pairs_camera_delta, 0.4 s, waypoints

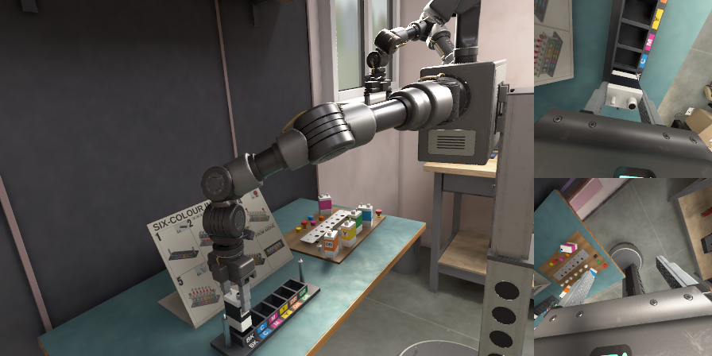R 496 -309 1487, 10 95 29, 89 -22 41, 110. L -71 289 783, 10 95 28, 74 12 -66, 51. Base. Camera 606, -10 -95 -28

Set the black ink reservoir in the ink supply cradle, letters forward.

R: position x=+0 y=+0 z=+0 | L: position x=+3 y=+22 z=+9 grip=-8 | base forward=+0 left=+0 turn_left=+0.0
